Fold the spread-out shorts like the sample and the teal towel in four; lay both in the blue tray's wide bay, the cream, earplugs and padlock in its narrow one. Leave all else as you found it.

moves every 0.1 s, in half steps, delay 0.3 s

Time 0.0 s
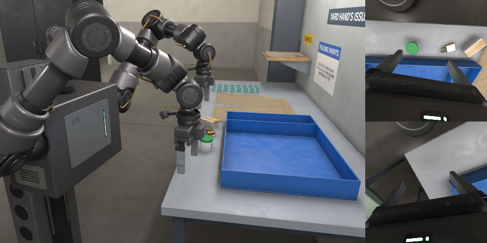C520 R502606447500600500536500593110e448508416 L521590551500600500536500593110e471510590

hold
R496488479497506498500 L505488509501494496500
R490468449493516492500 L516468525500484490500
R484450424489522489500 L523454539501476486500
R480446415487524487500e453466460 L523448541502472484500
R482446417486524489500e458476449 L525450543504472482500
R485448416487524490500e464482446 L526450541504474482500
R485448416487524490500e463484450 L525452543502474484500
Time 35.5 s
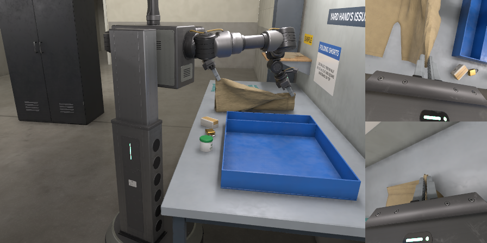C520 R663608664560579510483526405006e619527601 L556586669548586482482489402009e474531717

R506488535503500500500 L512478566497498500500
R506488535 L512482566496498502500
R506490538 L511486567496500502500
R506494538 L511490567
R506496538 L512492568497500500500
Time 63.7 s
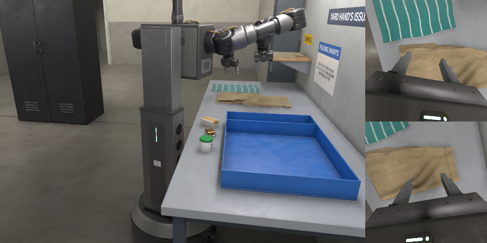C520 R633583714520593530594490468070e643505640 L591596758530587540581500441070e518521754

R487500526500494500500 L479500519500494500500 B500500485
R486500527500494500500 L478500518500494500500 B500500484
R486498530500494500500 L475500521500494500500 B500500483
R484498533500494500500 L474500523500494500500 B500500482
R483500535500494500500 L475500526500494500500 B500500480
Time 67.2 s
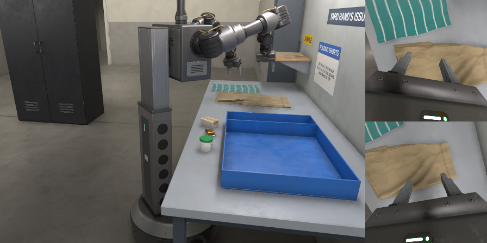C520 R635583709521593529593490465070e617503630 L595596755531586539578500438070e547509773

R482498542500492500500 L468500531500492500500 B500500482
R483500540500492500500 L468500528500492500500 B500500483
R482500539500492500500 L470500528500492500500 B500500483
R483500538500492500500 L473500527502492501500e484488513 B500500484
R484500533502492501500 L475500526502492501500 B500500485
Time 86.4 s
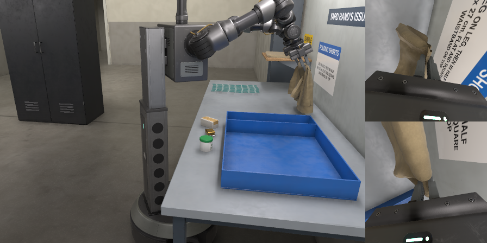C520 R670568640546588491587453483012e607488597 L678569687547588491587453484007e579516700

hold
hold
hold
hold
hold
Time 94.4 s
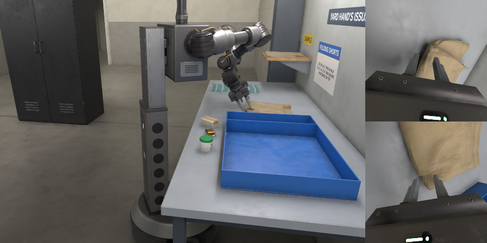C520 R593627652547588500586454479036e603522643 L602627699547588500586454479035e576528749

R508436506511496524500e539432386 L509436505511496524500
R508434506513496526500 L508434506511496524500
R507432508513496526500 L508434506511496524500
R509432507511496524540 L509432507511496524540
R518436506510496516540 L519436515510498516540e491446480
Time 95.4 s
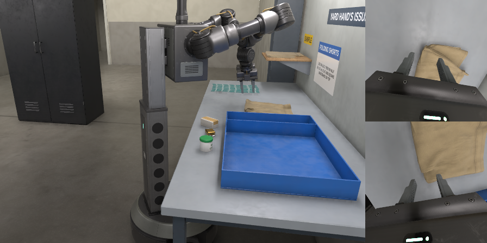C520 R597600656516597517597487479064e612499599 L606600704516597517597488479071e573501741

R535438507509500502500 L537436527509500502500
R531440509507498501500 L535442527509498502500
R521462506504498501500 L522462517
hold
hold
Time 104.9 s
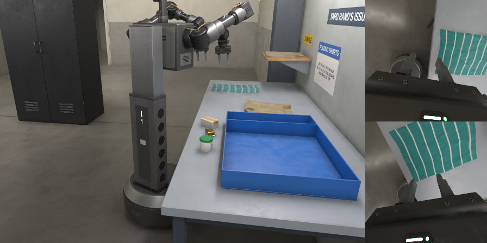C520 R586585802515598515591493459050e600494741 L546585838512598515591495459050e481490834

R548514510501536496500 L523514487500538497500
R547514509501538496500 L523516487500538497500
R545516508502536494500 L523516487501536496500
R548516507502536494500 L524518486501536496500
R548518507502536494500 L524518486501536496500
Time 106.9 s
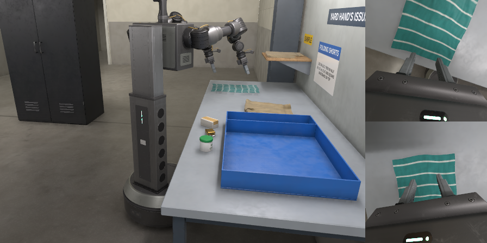C520 R634607811541591493488498401050e594520760 L570606824535593494488498401050e490510835

hold
hold
L498500499
hold
hold
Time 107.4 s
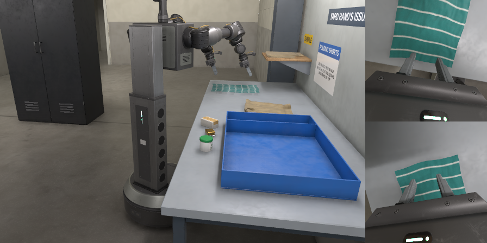C520 R636608811543590492482500402050e593524762 L571608823537593493481500402050e491512835

R500500500
hold
R499500502
hold
hold
hold
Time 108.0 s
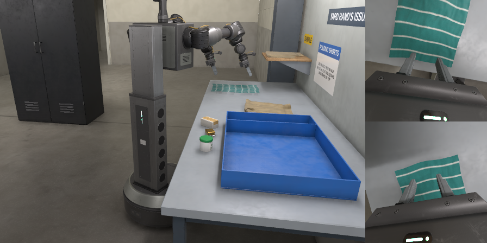C520 R637608811543590493482501402050e593524762 L571608823537593493481500402050e491512835

R508522499 L506520499
R516542500 L511542499
R520558501 L515558497e518556494
R522556502 L517558498e512560497
R520556501 L514556498e511558496
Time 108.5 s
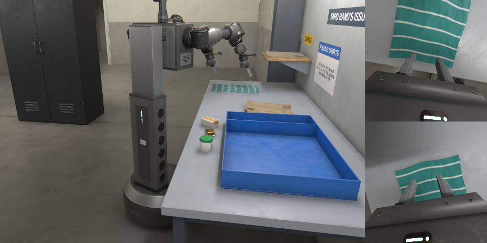C520 R638612811543590492482500402050e592527763 L572612823537593493481500402050e493516835

R519552502500500500500 L511552499e511558496
R520556501 L512554497e513560490
R519552502 L512552497e513554487
R511542499 L507544498
R506522502 L504524501
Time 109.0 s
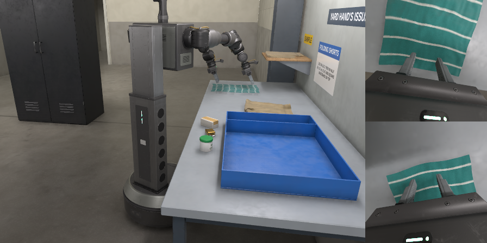C520 R643626812543590492482500402050e587541767 L576626823537593493481500402050e496530833

R500512500 L500514500
R497512500 L498512499
R500514500 L498512499
R500516500 L500512500
L500508500
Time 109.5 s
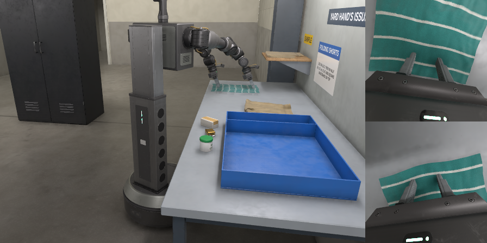C520 R645633812543590492482500402050e582550769 L577633823537593493481500402050e497537831

L500504500
hold
hold
hold
R501502498500500500493 L500502500500500500493
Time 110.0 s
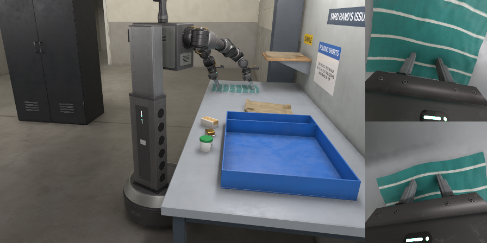C520 R645635812543590492482500402050e581552769 L577635823537593493481500402050e497538831

hold
hold
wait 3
R500502500500500500495 L500502500500500500495
hold
hold
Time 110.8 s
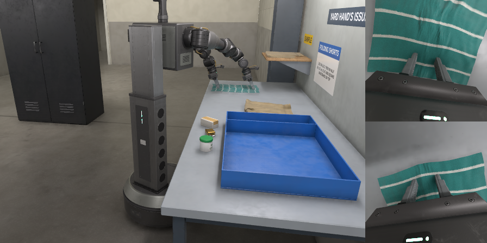C520 R645635812543590492482500402043e581552769 L577635823537593493481500402043e497538831

hold
hold
hold
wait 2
R500502500500500500494 L500502500500500500494
hold
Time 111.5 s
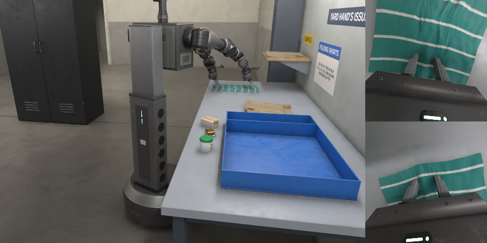C520 R645635812543590492482500402038e581552769 L577635823537593493481500402038e497538831

hold
hold
hold
hold
hold
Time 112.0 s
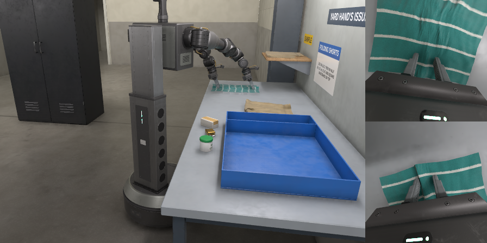C520 R645635812544590492482500402032e581552769 L577635823537592493481500402038e497538831

hold
R500502500499500502494 L500502500500500500494
hold
R500502500500500500500
hold
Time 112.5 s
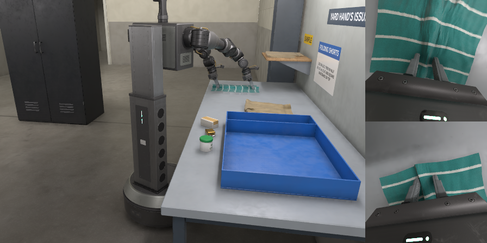C520 R645635812543590492482500402032e581552769 L577635823537592493481500402026e497538831

hold
hold
R502502501500500500495 L500502500499500502495
hold
hold
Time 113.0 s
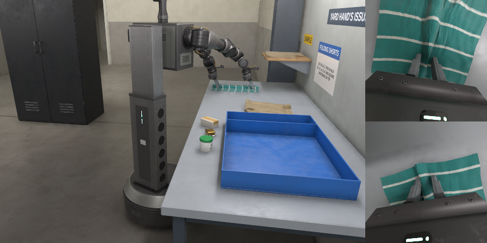C520 R645635812543590492482500402026e581553769 L577635823537592493481500402026e497538831

L500502500
R500502500500500500494 L500502500502500501494
hold
hold
hold
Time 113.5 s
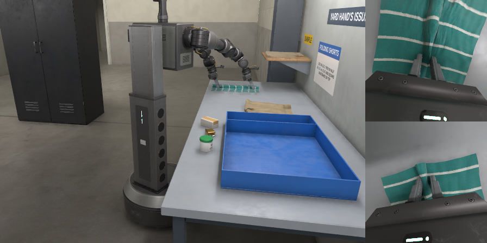C520 R645635812543590492482500402015e580553770 L577635823537593493481500402015e497538831

R501502498500500500495 L500502500500500500495
hold
hold
hold
R500502500500500500496 L500502500500500500496
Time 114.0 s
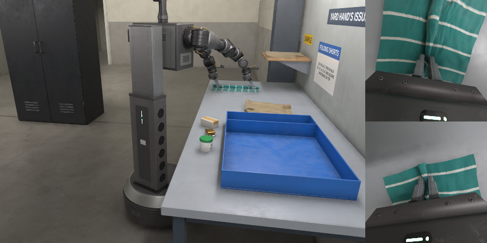C520 R645635812543590492482500402011e581553769 L577635823537593493481500402011e497538831

hold
hold
hold
R501502498500500500495
hold
R501502498499500502495
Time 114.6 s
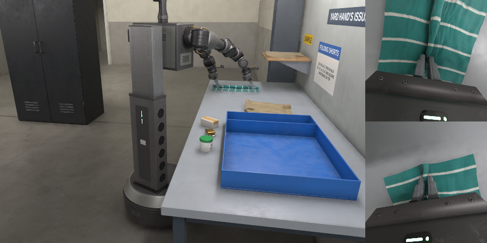C520 R645635812543590492482500402010e581552769 L577635823537593493481500402008e497538831

R501502498499500502495
R500502500
hold
hold
hold
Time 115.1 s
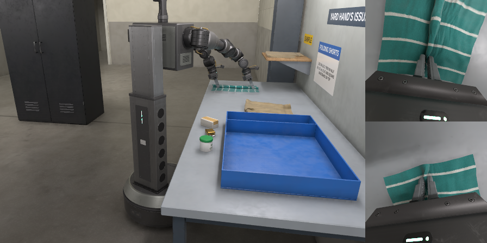C520 R645635812543590492482500402009e580553770 L577635823537593493481500402008e497538831

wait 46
R502494501501500498500 L500492500
R500484500e519480492 L500482500
R501472498503502500500e532468485 L502472501503500500500
R500466497 L500466500
R501458498503500500500 L500462500504500498500
R498458499503500500500 L499460502
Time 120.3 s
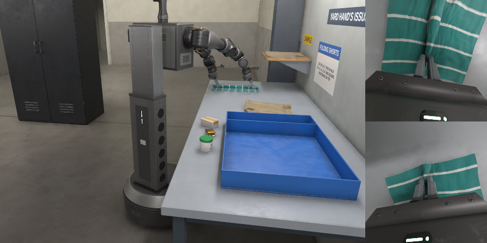C520 R645632812543590493482501402008e583550768 L577632823537593494482501402008e497536831

R500456500506500499500 L499458502503500500500
R499456502 L500456500504500501500
R500456500503500500500 L500456497504500501500
R500454500503500500500 L501454498504500498500
R500454503504500498500 L498454503504500498500
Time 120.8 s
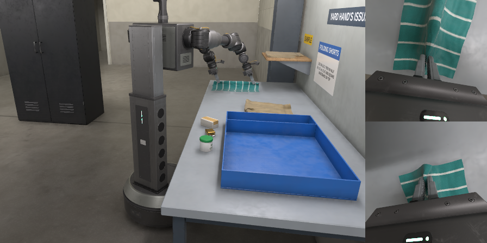C520 R645623812544590495482504402008e593539762 L577623823538593496482504402008e496528833

R500456503504500498500 L499454504
R501458506503500500500 L501458506504500501500
R502460507504500501500 L501460508504500501500
R504462508 L501462508
R502466507503500500500 L500466510503500500500
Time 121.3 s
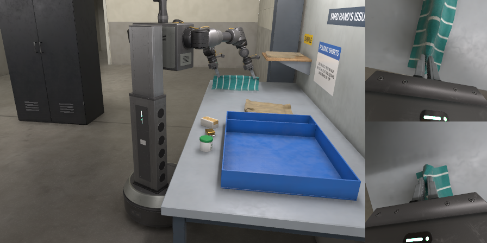C520 R645612812545589498482507402008e596530759 L577612823539592499482507402008e495519833

R501470508 L499470507
R502476507501500498500 L499476507503500500500
R500486503501500498500 L499486504
hold
hold
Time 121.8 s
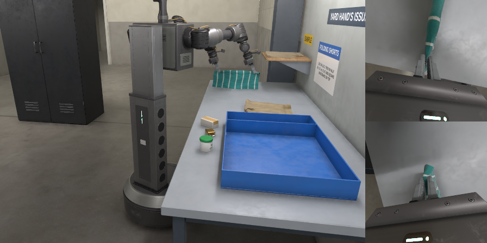C520 R645603814544590500482510402008e596526759 L577603825538592502482510402008e494514832

hold
hold
hold
hold
hold
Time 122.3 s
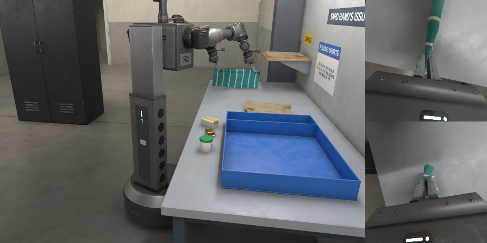C520 R645602815545589501482510402008e596525758 L577602826538592503482510402008e494513832

hold
hold
hold
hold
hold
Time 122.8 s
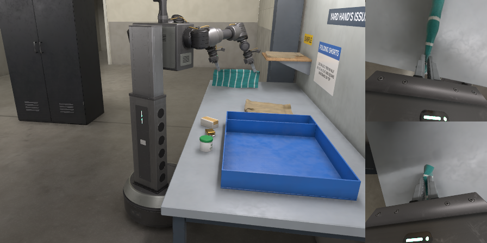C520 R645602815545589501482510402008e596525758 L577602826538592503482510402008e494513832

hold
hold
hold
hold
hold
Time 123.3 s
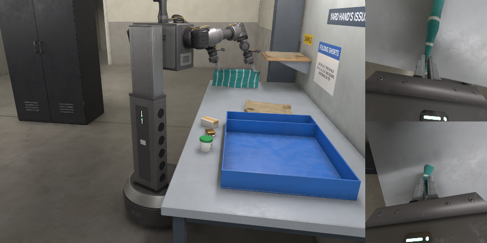C520 R645602815545589501482510402008e596525759 L577602826538592503482510402008e494513832

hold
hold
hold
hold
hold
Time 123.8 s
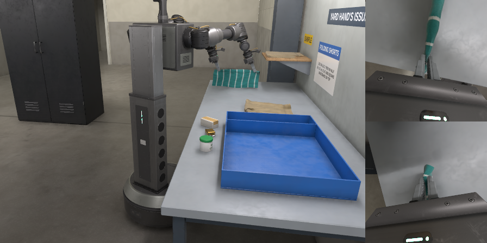C520 R645602815545589501482510402008e596525759 L577602826538592503482510402008e494513832

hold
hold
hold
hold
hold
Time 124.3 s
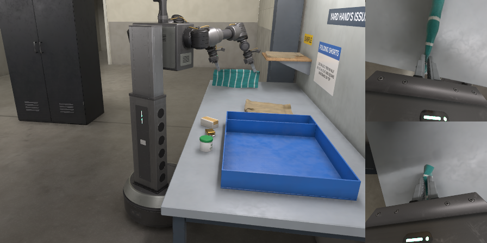C520 R645602815545589501482510402008e596525758 L577602826538592503482510402008e494513832

R501506496503500500500 L498506496501500498500
R499514492e514494483 L497512490503500500500
R498520486503500500500e519498476 L498518486506500499500
R498518483504500498500 L496520482
R498520480506500499500 L495520481506500499500
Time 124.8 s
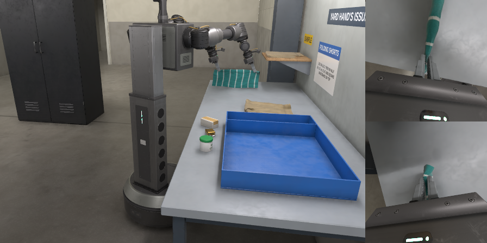C520 R645603814545589502482512402008e598525757 L577603825539592503482511402008e494514832

R496518479506500499500 L496518479506500499500
R494518475507500501500 L494518475507500498500
R494516472508500499500 L494516472507500498500
R494514469508500499500 L492514468508500499500
R494512465507500498500 L493512467508500499500
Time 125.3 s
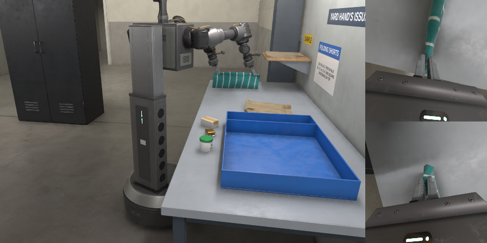C520 R644608808546589507482517403008e605526749 L576609819540591509482517403008e496516831

R494512462508500499500 L493514464508500499500e514514486
R494514462510500497500 L493514464510500497500e514516486
R493516464510500497500 L491516463511500499500e516512480
R493518464510500497500 L493516464511500499500e519514476
R493520464508500499500 L492520465508500499500e519524479
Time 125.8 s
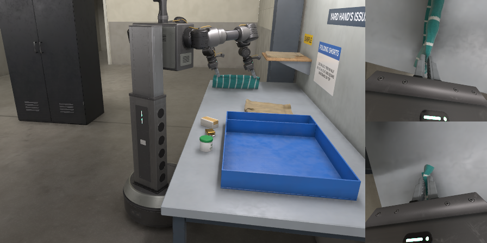C520 R643612800547587514482525405008e612526736 L575612811542590516482525405007e499518827

R494522465508500499500 L493520467508500499500e515532484
R493522467508500499500 L492522468508500499500e515528481
R493522467508500499500 L493522467508500499500e516534480
R493522467508500499500 L492524465510500497500e517538478
R495524468508500499500 L492522468510500497500e512542482
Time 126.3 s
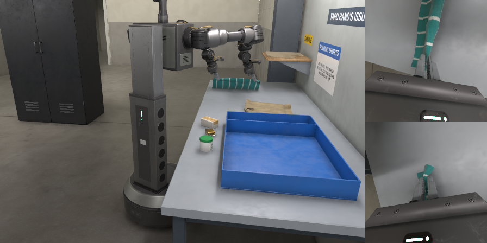C520 R641617792548585520483532407008e617529724 L573617803542588522483532407007e503524822

R494524469508500499500 L494524469508500499500e515544481
R494524472510500497500 L494524472508500499500e513540477
R495524473507500498500 L494524472508500499500e512542479
R495524473507500498500 L495522473508500499500e510542477
R496522476507500498500 L496522476507500498500e509536476
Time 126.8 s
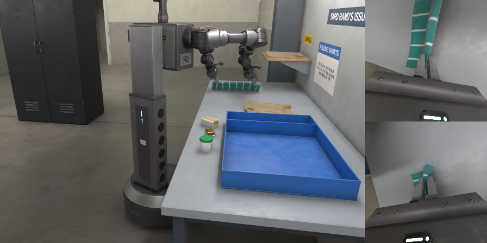C520 R640622784549583526483539409008e620533714 L572623795543585528483539409007e507534817

R495520478507500498500 L495522478507500498500e507536478
R496520479506500499500 L493520479506500499500e501546486
R496518482506500499500 L495520481506500499500e498556486
R498516483506500499500 L497518485506500499500e496556486
R497516485 L497516488e494552488
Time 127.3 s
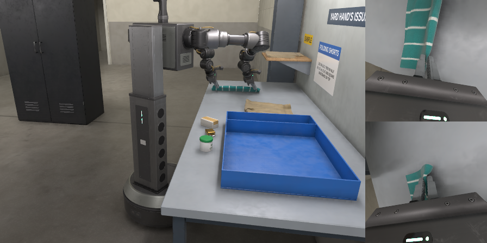C520 R639628778551580531484544412008e622537706 L571628789545583533483544412007e509544812

L496508492e495532493
R500504497 L497504498
hold
hold
R500498500500500500522 L500500500500500500523
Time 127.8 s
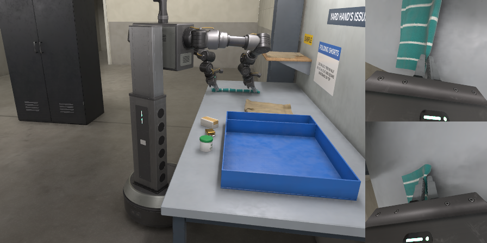C520 R638631775551580533484547413008e622539702 L570631786545582536483547413007e508554810

L500498500
R499498502
hold
R499498502497500500500 L500498500497500500500
R498496499 L501496498
